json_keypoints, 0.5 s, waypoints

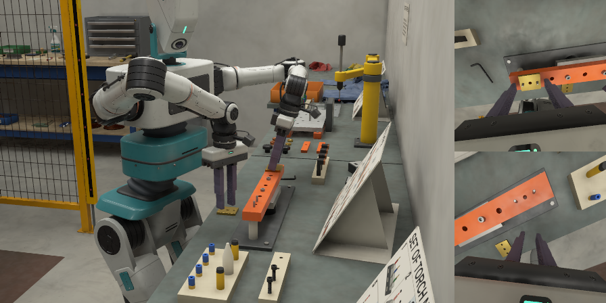R 336 -100 81, 0 0 -100, -26 -97 0, 30. L 331 192 119, -23 -8 -97, 34 -94 0, 76. Base. Camera 1136 -1291 649, -53 80 -28, 83 55 -1
{"right": {"points": [335.6, -100.5, 200.6, 342.3, -76.3, 80.6, 329.5, -124.6, 80.5]}, "left": {"points": [358.8, 201.8, 235.4, 347.1, 146.9, 119.0, 314.3, 236.7, 119.2]}, "base": [0.0, 0.0, 0.000]}

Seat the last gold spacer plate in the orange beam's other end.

{"right": {"points": [297.5, -42.1, 190.6, 294.5, 5.1, 70.6, 300.3, -89.2, 70.5]}, "left": {"points": [381.9, 276.4, 235.3, 369.6, 221.7, 118.9, 336.9, 311.4, 119.4]}, "base": [0.0, -0.3, 0.000]}
